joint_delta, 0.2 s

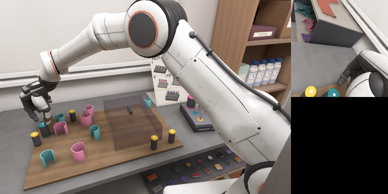R joints -50 45 71 5 34 -29, 538 634 98, -1 0 -100, 50 87 -1, 24, tips 21 35 176, 22 99 178, 9 62 105, -14 57 94, -30 55 85. Torso joints 531. Base. Camera -115 283 540, 87 -12 -47, -13 -99 2

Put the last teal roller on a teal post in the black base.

R501512510519473494501t500500500i500499500m500500501r500500500l500500500 B500500500
